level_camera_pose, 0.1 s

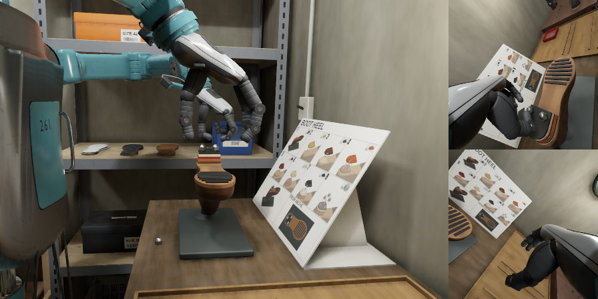R -9 47 484, 0 100 0, 99 0 14, 69, tips 15 5 124, 21 89 126, 4 89 125. L -17 106 821, 0 100 0, -89 0 45, 13, tips 17 -27 107, 17 -67 108, 6 -43 74. Base. Camera 314, 0 15 99, 100 -2 0
R498512371500600500599500514069t500500500i500500500m500500500 L496527455500600500411500545013t500500500i500500500m500500500 B500500500

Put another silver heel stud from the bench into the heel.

Rt501500500m500499500 L496530455500600500409500542013
